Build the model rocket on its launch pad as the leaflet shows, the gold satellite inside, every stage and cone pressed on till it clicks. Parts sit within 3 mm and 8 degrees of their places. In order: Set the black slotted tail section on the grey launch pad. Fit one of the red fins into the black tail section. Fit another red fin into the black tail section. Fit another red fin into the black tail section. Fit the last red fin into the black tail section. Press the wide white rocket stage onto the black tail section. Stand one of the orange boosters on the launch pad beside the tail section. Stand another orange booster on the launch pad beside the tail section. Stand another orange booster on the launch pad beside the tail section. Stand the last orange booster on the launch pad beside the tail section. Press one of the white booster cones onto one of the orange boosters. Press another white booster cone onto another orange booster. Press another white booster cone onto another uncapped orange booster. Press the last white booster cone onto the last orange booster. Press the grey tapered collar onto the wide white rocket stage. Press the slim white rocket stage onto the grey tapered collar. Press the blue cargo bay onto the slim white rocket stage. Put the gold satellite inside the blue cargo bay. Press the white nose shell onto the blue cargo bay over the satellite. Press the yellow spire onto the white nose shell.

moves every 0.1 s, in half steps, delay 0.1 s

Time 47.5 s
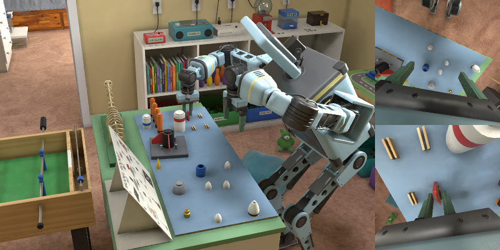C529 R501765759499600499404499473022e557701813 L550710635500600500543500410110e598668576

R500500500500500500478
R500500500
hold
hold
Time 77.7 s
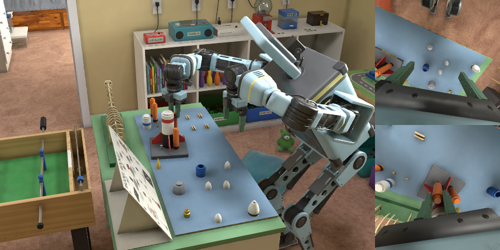C529 R488733693499600499578500437025e520690763 L550711635500600500543500410110e598668576

hold
hold
hold
R498508500
R498516500
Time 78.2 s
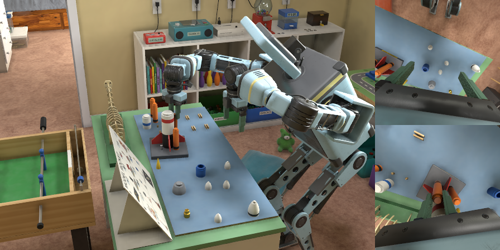C529 R488733693499600499578500437025e520691763 L550710635500600500543500410110e598668576

R500520500
R500520500
R500524502
R500530502
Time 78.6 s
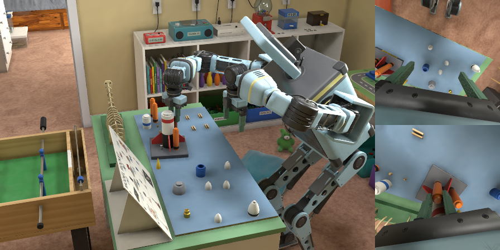C529 R488738693499600499578500437025e520692763 L550710635500600500543500410110e598668576

R500528500
R500522500
R500512500
R500504500
